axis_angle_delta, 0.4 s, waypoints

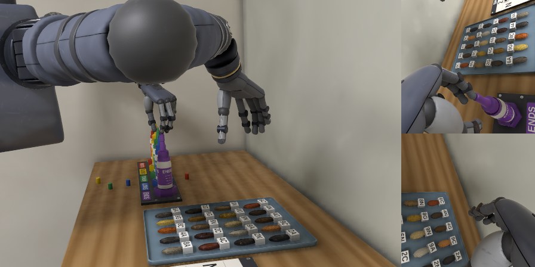R 405 -315 237, 0 0 -100, 96 30 0, 96, tips 15 -12 123, 21 106 124, 4 106 125, -13 107 122, -28 104 102. L 456 70 199, 0 -1 -100, -14 99 -1, 29, tips 14 -24 125, 24 -68 125, 6 -69 125, -10 -41 65, -21 -39 59. Base. Camera -173 -949 395, 60 78 -18, 79 -61 -5

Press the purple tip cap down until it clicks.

right position: 0.1 0.0 0.0; rotation: -0.69 0.72 -0.06 0.3
left position: 0.0 0.2 -1.9; rotation: 0.78 0.09 0.62 1.1; gripper: 3.0; thumb: 0.0 0.0 0.0; index: -0.1 -0.1 0.0; middle: 0.0 0.1 0.0; ring: 0.0 0.0 0.1; little: 0.0 0.0 0.0
base: 0.0 0.0 0.0
